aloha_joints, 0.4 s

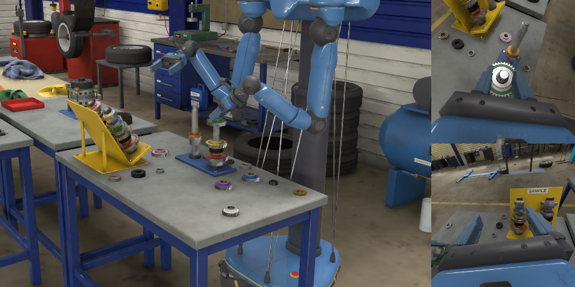R joints 49 3 141 61 -92 148, 459 -357 393, 91 28 -31, 30 -95 0, 94. L joints -25 -4 131 35 -92 142, 384 -65 238, 20 -72 -67, -97 -26 0, 44. Torso joints 704. Base. Camera 1770 1695 815, -59 -75 -30, -79 62 1
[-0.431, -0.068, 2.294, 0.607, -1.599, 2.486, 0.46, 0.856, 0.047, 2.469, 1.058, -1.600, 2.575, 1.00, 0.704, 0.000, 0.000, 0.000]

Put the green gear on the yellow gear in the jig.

[-0.430, -0.144, 2.162, 0.612, -1.430, 2.367, 0.36, 0.856, 0.047, 2.469, 1.057, -1.600, 2.575, 1.00, 0.704, 0.000, 0.000, 0.000]
